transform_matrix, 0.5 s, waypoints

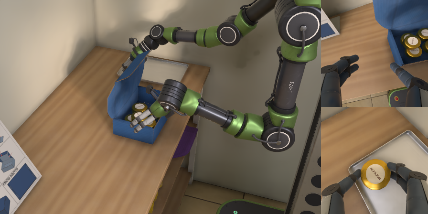R 765 -326 33, 47 -25 -85, -47 -88 0, 56, tips 0 -36 145, 12 36 146, -12 39 147. L 510 214 162, 61 -2 -79, -29 -93 -21, 71, tips 0 45 145, 12 -44 147, -12 -44 146. Base. Camera 118 1341 1094, 23 -78 -59, -95 -31 4
right matrix: 0.748 -0.472 0.467 0.765 -0.399 -0.882 -0.252 -0.326 0.530 0.002 -0.848 0.033; gripper: 0.056; thumb: 0.000 -0.036 0.145; index: 0.012 0.036 0.146; middle: -0.012 0.039 0.147
left matrix: 0.734 -0.295 0.611 0.510 -0.361 -0.932 -0.016 0.214 0.575 -0.210 -0.791 0.162; gripper: 0.071; thumb: 0.000 0.045 0.145; index: 0.012 -0.044 0.147; middle: -0.012 -0.044 0.146
base: 0.000 0.000 0.000

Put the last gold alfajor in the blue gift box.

right matrix: 0.780 -0.225 0.583 0.679 -0.180 -0.974 -0.134 -0.300 0.599 0.000 -0.801 0.095; gripper: 0.042; thumb: 0.000 -0.025 0.143; index: 0.012 0.028 0.145; middle: -0.012 0.027 0.145
left matrix: 0.734 -0.295 0.611 0.510 -0.361 -0.932 -0.016 0.214 0.575 -0.209 -0.791 0.162
